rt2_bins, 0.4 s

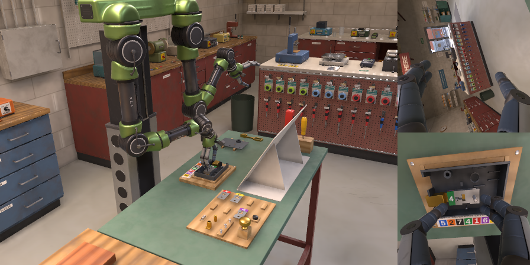R 229 152 938, 0 0 -100, 0 -100 0, 60, tips 0 -39 145, 12 38 147, -12 38 147. L 233 659 1267, 48 82 -32, -35 -15 -92, 120, tips 0 69 145, 12 -68 147, -12 -68 147. Base. Camera 1015 -1283 1760, -47 80 -38, 87 50 -3

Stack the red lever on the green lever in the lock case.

0 128 128 130 128 128 128 132 128 128 128 128 128 128 128 128 128 128 128 128 128 128 128 12 128 128 128 128 128 128 128 128 128 128 128 128
